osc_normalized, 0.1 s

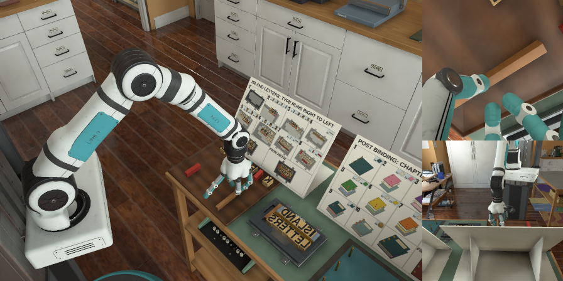R 594 80 58, 0 0 -100, 40 -92 0, 22, tips 0 -19 147, 113 -37 129, 11 15 147, -11 15 147, -113 -37 129. Base. Camera 288 -684 1057, 21 70 -68, 94 -33 -5

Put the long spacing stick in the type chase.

[-0.015, -0.006, -0.019, 0.000, 0.000, 0.000, 0.73, 0.000, 0.000, 0.000, 0.000, 0.000, 0.000, 0.000, 0.000, 0.000, 0.000, 0.000, 0.000, 0.000, 0.000, 0.000, 0.000, 0.000, 0.000]
